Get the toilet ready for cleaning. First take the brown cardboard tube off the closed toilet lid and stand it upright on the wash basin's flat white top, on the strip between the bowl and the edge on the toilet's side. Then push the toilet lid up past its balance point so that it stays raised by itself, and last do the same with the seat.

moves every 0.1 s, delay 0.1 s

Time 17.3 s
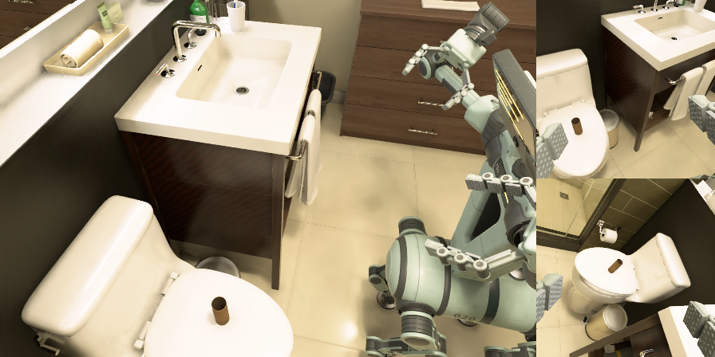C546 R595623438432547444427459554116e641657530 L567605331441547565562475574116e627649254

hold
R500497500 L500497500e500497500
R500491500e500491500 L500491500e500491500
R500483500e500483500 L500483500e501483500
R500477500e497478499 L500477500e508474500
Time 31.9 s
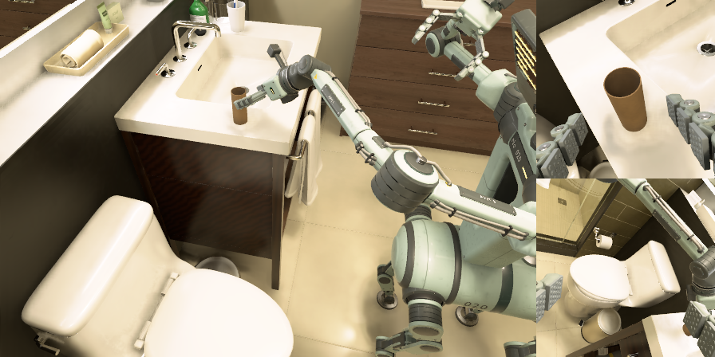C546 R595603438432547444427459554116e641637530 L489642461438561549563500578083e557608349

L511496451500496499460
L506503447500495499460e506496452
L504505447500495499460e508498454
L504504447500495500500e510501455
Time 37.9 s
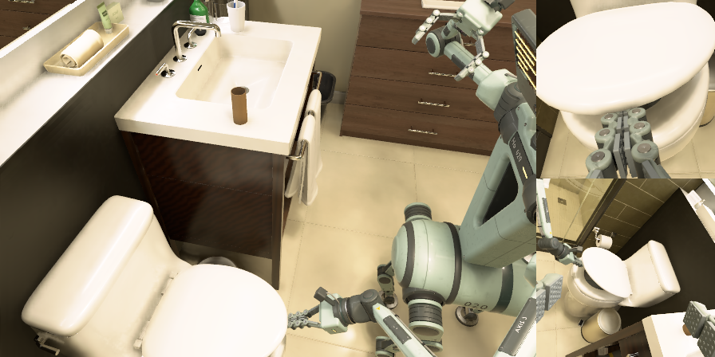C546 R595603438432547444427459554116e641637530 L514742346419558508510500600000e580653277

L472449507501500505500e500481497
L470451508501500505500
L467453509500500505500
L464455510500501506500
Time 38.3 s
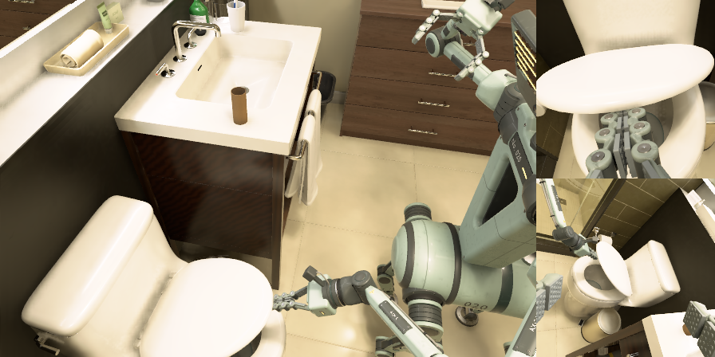C546 R595603438432547444427459555116e641637530 L503720349416553509511500599000e580645275

L461458511501501506500
L458463512501500505500
L455467513500500505500e482487519
L455470513500500504500
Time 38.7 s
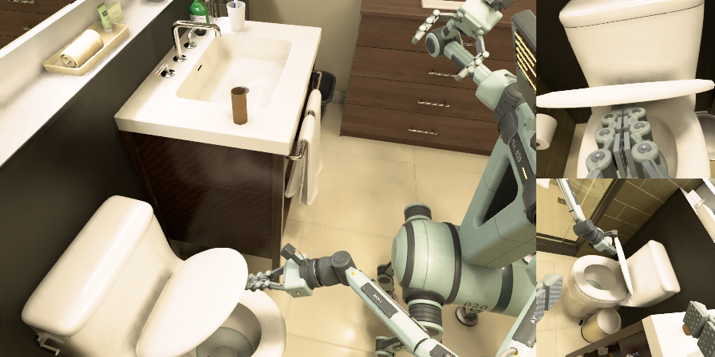C546 R595603438432547444427459555116e641637530 L486703354412547510512500599000e576640279

L454473513501500504500
L453475514501501505500
L453477514500501505500
L454478513500500504500
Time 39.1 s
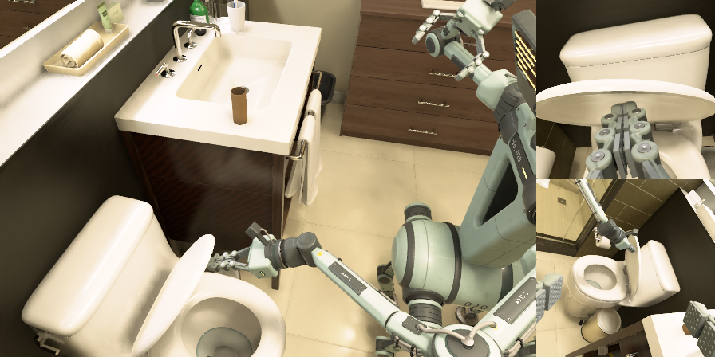C546 R595603438432547444427459555116e641637530 L466690360410541511512500599000e568635289

L457482512501500504500e483495529
L460486512501501504500
L464490511500501504500
L467493509500500503500
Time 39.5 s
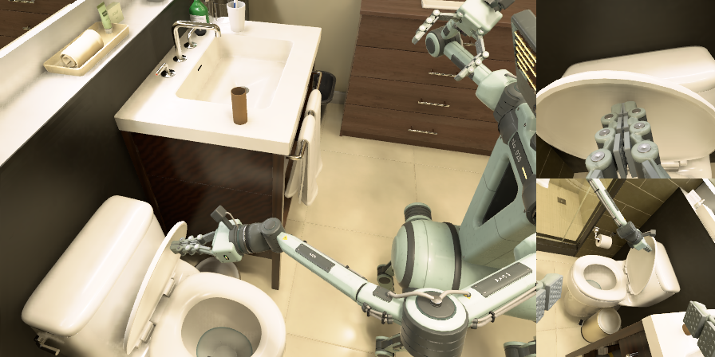C546 R595603438432547444427459555116e641637530 L446682366407536512513500599000e560634302

L471496508500500503500
L474497507500500503500
L477499506500500502500
L480500506500500502500
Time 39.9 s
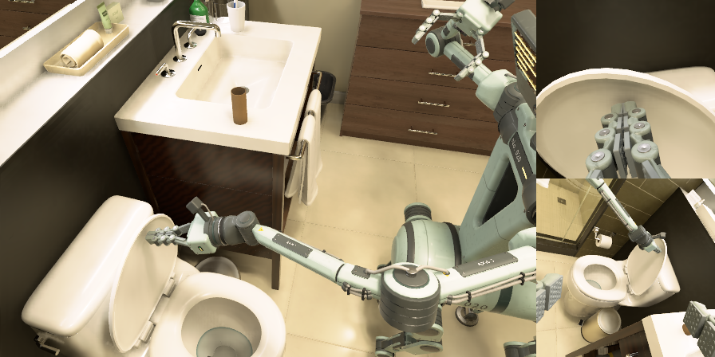C546 R595603438432547444427459555116e641637530 L432679370406532513513500599000e555636314

L482501505
L483501505500500501500
L485502504
L486503504
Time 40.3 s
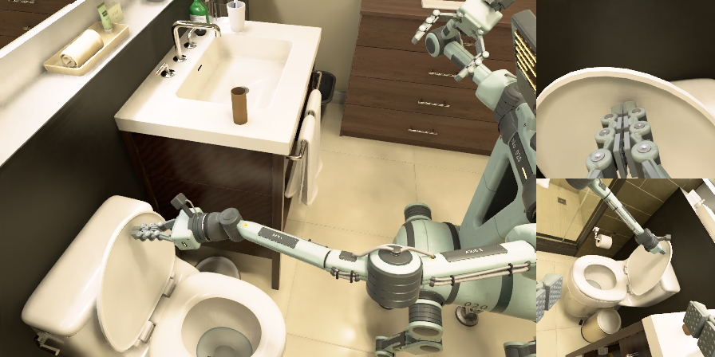C546 R595603438432547444427459555116e641637530 L423678373405530513513500599000e553639325

L487503503
L490502503
L495501502
hold
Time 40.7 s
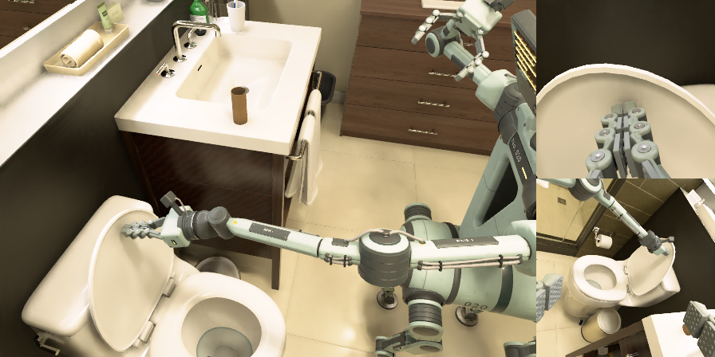C546 R595603438432547444427459555116e641637530 L417679375405529513513500599000e552641335

L500500499
hold
hold
L512506496500500499500
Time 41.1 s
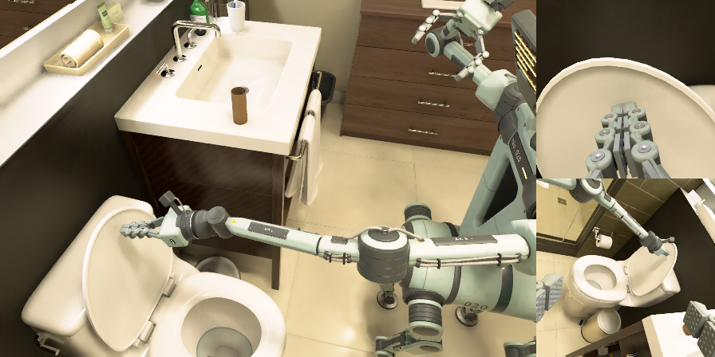C546 R595603438432547444427459554116e641637530 L417679375405529513513500599000e552641335

L526512492500500498500
L536516489500500497500
L543520488500500496500
L546522487500500496500
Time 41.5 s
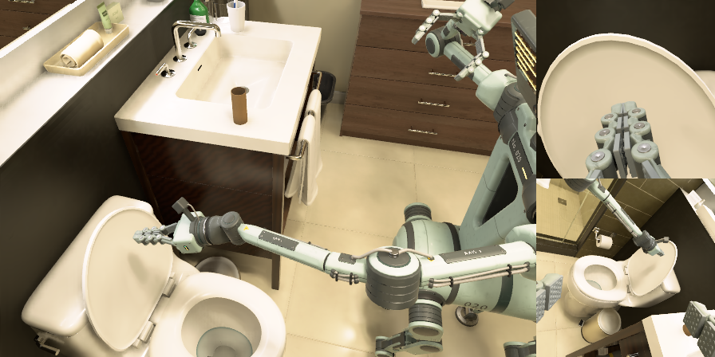C546 R595603438432547444427459554116e641637530 L427683372406532512513500599000e554640321

L546524487500500496500e513498462
L546526487499500496500e515500466
L545526487499499496500
L545527487500499495500
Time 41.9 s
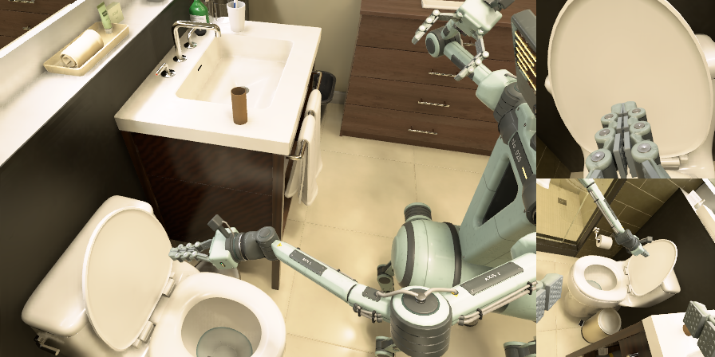C546 R595603438432547444427459554116e641637530 L448693366408537512513500599000e560639303

L545528487500500495500
L544529487499500496500
L544530487499499496500
L544531487500499495500
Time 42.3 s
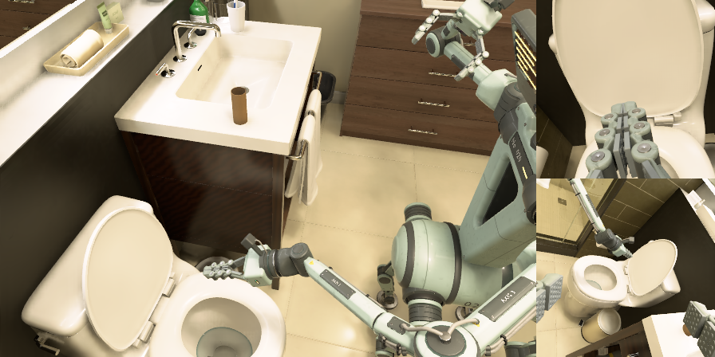C546 R595603438432547444427459554116e641637530 L468705360410543511512500599000e567643290

L543532487500500495500e514505483
L542532488499500495500e513508486
L542533488499499495500e513510487
L542534488499499496500e513512488
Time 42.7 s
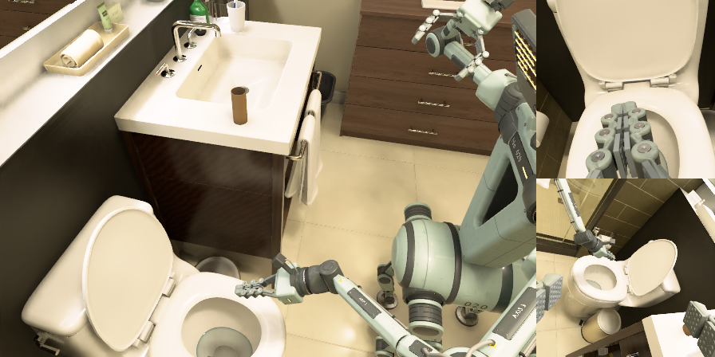C546 R595603438432547444427459554116e641637530 L487718354413549510511500599000e574646282

L541534488500499496500e512511490
L540536488500500495500
L538535489499500495500
L537536490499499496500
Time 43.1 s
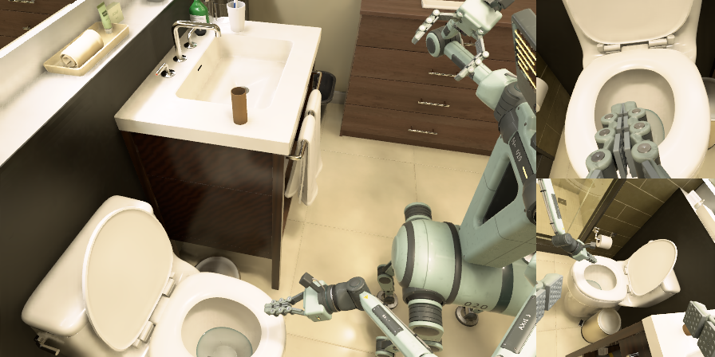C546 R595603438432547444427459554116e641637530 L505733349417554509510500599000e579651278

L534534491500499496500
L527527493500500496500
L519518494
L510510497
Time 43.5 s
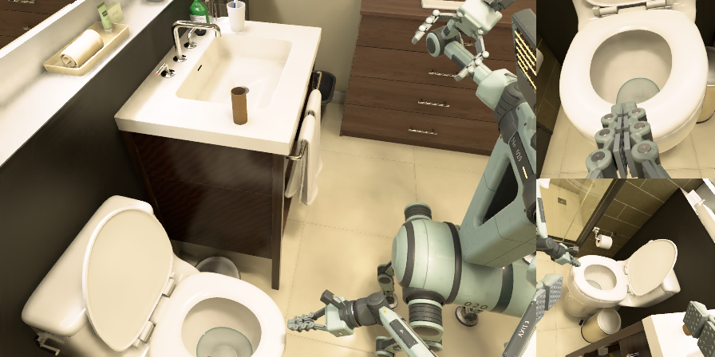C546 R595603438432547444427459554116e641637530 L520748345420559508510500600000e583657276

hold
hold
hold
L502510499
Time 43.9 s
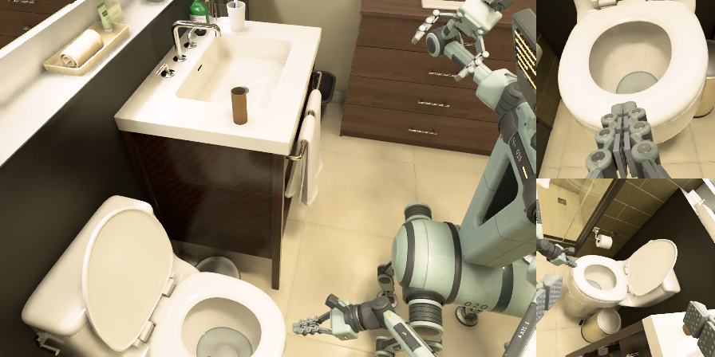C546 R595603438432547444427459554116e641637530 L522750344420560508510500600000e583658276

L505522499e494510508
L506531499
L505535498
L505536499
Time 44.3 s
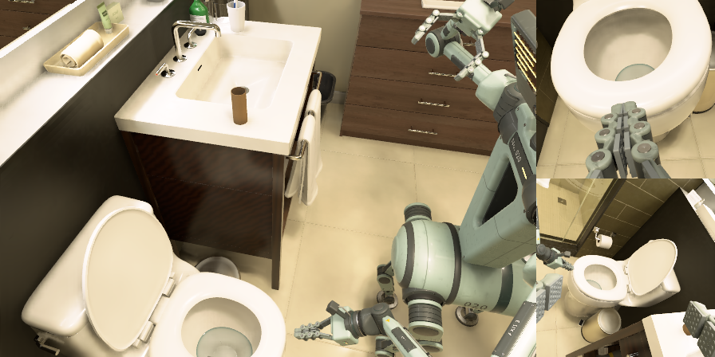C546 R595603438432547444427459555116e641637530 L524761343420560508510500600000e581663279

L502534500
L500532500
L498530501
L492526502e493514517
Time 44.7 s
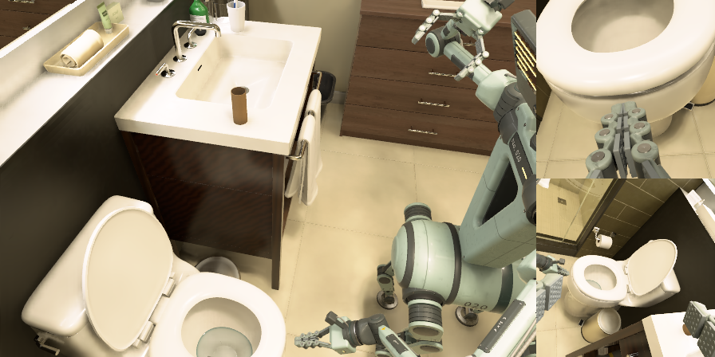C546 R595603438432547444427459555116e641637530 L524776343420560508510500600000e580672285

L487521504
L484513505
L485506504
L489497503
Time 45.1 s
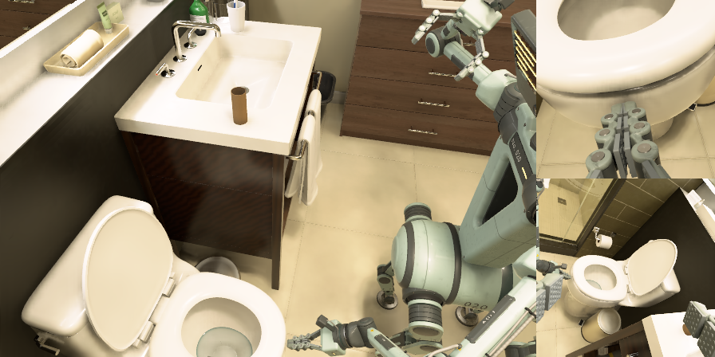C546 R595603438432547444427459554116e641637530 L519784345420560508510500600000e577678292

L495492502
L495486501
L493482502
L492478502
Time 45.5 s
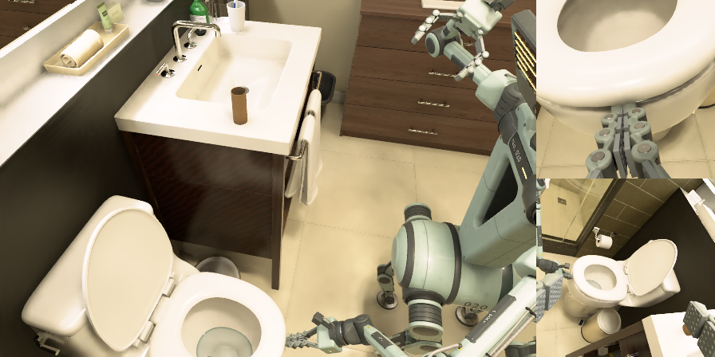C546 R595603438432547444427459555116e641637530 L517781346421561508510500600000e577676291

L489471503
L487460503
L487452503e499472486
L486447503501500503500e500470486
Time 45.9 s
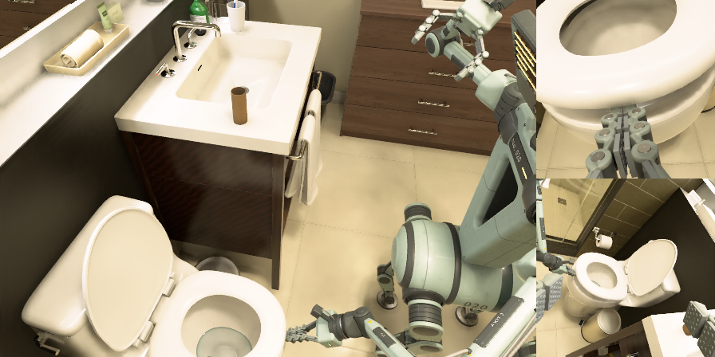C546 R595603438432547444427459554116e641637530 L515768346421561508510500600000e577669287

L484445504501500505500
L482445505500500506500
L480446505500500505500
L477446506501500505500
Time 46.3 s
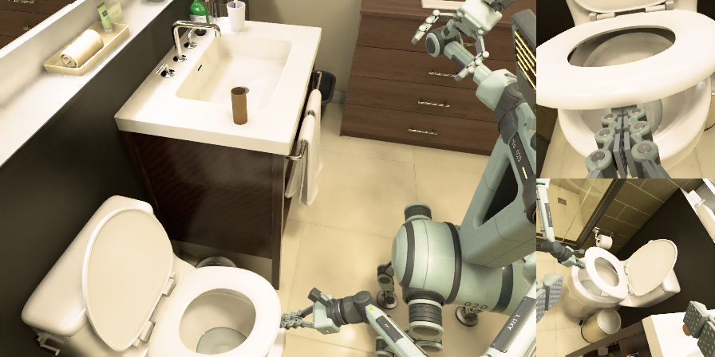C546 R595603438432547444427459554116e641637530 L510746348418557508510500599000e578657280

L475448507501500506500e500479495
L472450507501500506500
L470452508500500505500
L467455509500500505500
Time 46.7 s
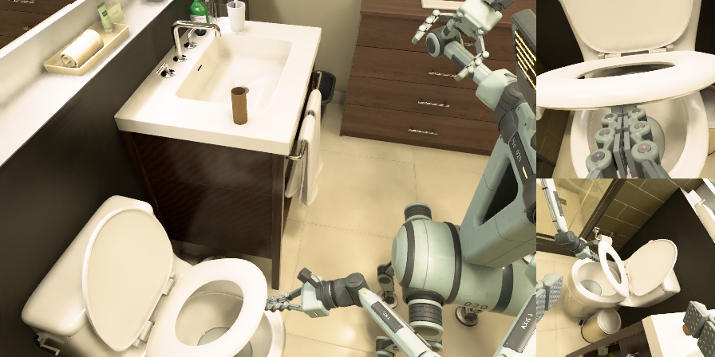C546 R595603438432547444427459554116e641637530 L501727350415552509511500599000e578649278

L463457510501501505500
L460460511501501505500
L458463512501500506500e485487515
L457466513500500505500
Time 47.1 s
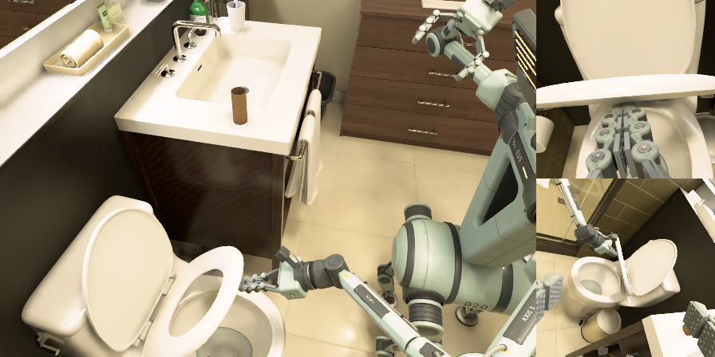C546 R595603438432547444427459555116e641637530 L483707355412546511512500599000e575643280

L457469513500500505500
L456472512501501505500
L456474512501501505500
L458478512501500504500
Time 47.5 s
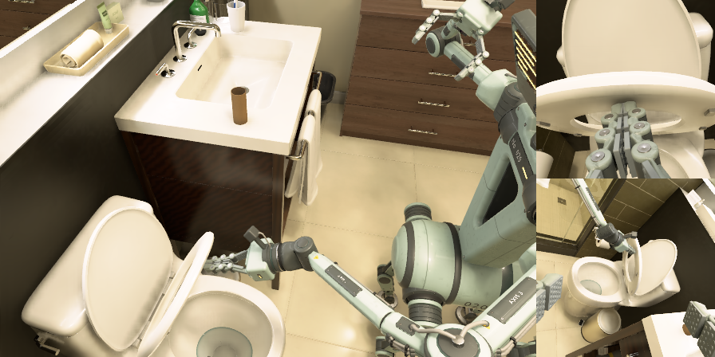C546 R595603438432547444427459555116e641637530 L464694361409539512513500599000e568639289

L462482511500500504500
L465486510500501504500
L468489509500501504500e488499523
L472492508500500503500
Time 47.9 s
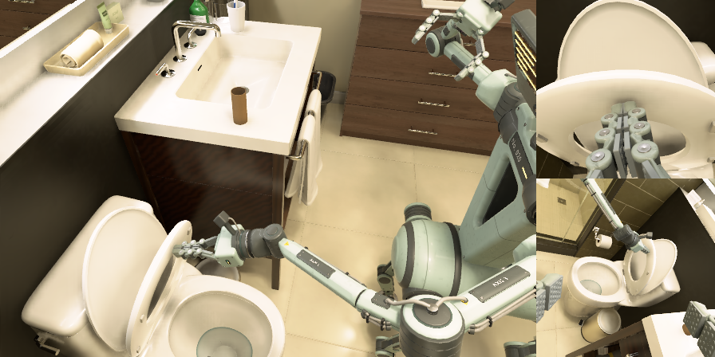C546 R595603438432547444427459555116e641637530 L447686366407534512513500599000e561638300

L475494508501500502500
L477496507501500502500
L480498506500500502500
L482499505500500502500
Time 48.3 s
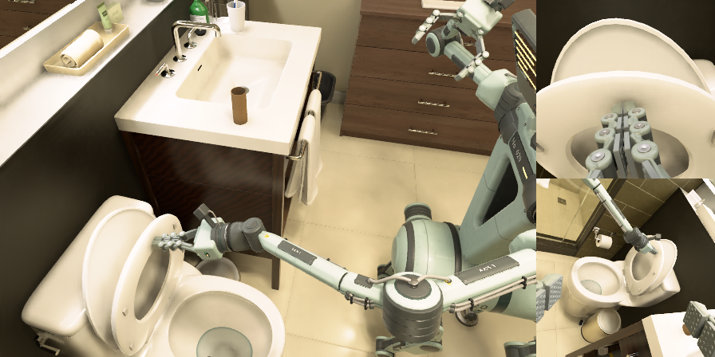C546 R595603438432547444427459555116e641637530 L435683369406531513513500599000e557638310

L484499505
L485499504500500501500
L486500504
L487500504
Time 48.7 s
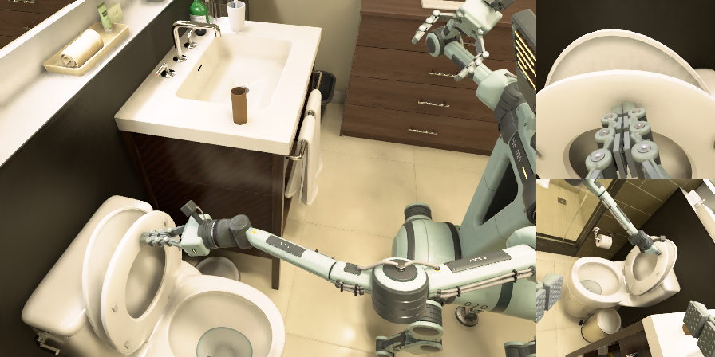C546 R595603438432547444427459555116e641637530 L428682372405529513514500599000e554640318

L487500504
L489500503
L491499502
L495499501
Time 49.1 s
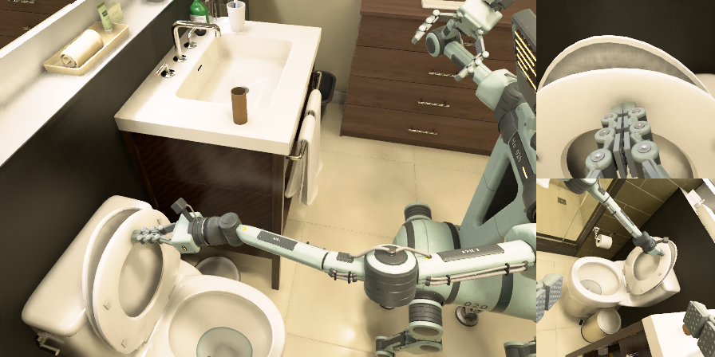C546 R595603438432547444427459555116e641637530 L423682373405529513514500599000e553641325

hold
L500500500
hold
L502500499
L512498497
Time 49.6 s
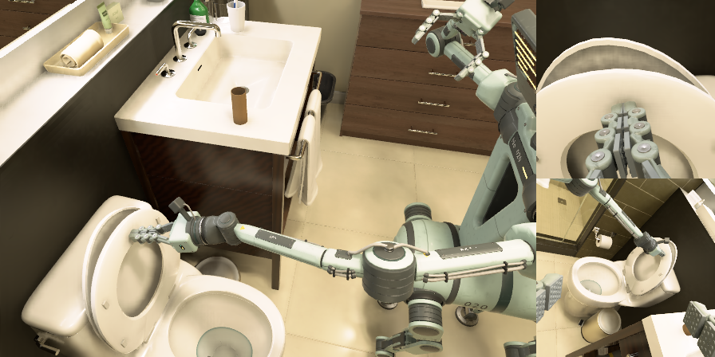C546 R595603438432547444427459554116e641637530 L422682373405529513514500599000e553642327

L524495495500500500540
L535491493500500500540
L543490491500500500540
L547490490500500500540e518485456
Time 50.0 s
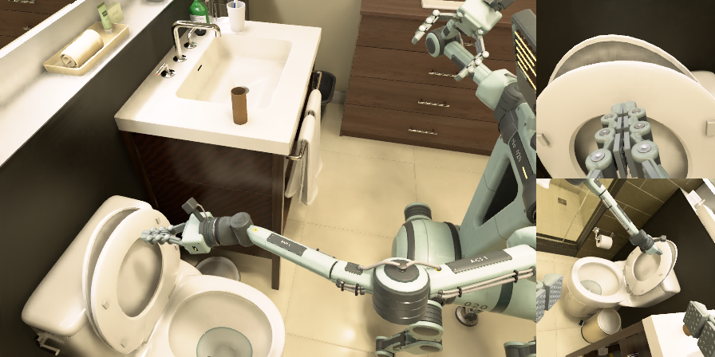C546 R595603438432547444427459554116e641637530 L432680371405529513513500599000e555638315

L547490490500500500540
L545490491500500500540
L541492491500500500540
L533494493500501499540
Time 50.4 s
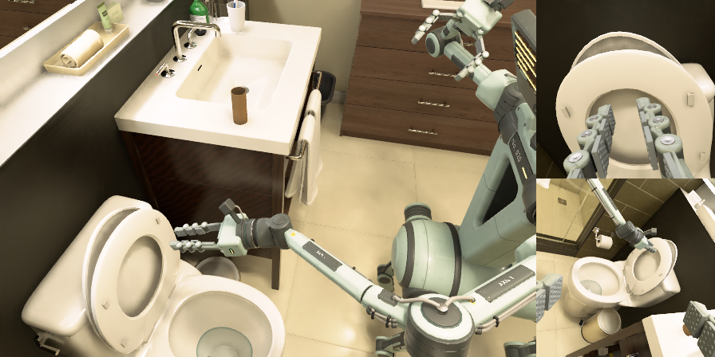C546 R595603438432547444427459554116e641637530 L453676367405529513513500599033e563633297

L523495496500500499540
L511498498500500500540
L503500500500500500540
L500501500500500500527
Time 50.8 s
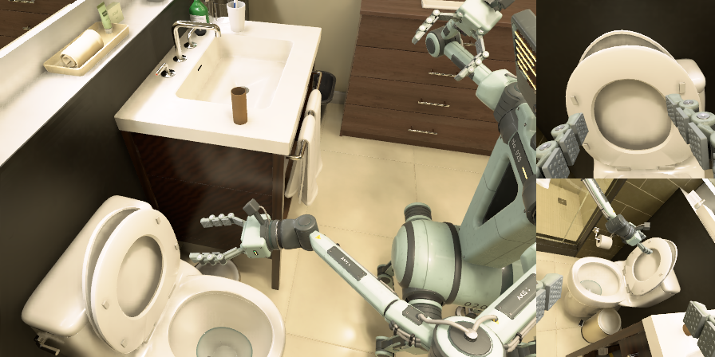C546 R595603438432547444427459554116e641637530 L463673365405529513513500599082e568632289

hold
hold
hold
hold
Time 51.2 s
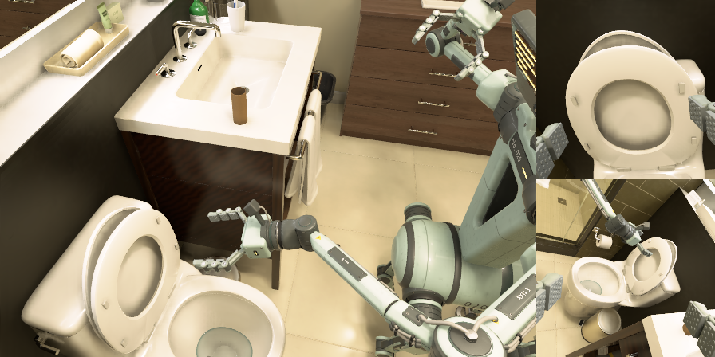C546 R595603438432547444427459554116e641637530 L463673364405529513514500599116e568632289

hold
hold
hold
hold
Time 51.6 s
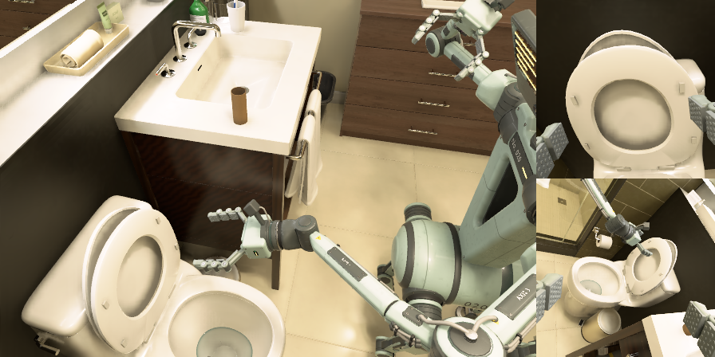C546 R595603438432547444427459554116e641637530 L463673364405529513514500599116e568632289

hold
hold
hold
hold
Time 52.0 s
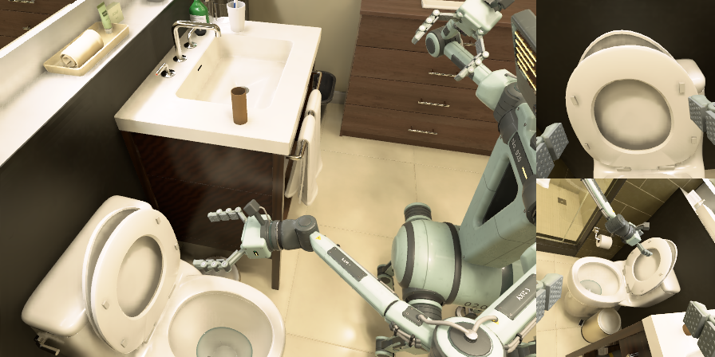C546 R595603438432547444427459554116e641637530 L463673364405529513514500599116e568632289

done
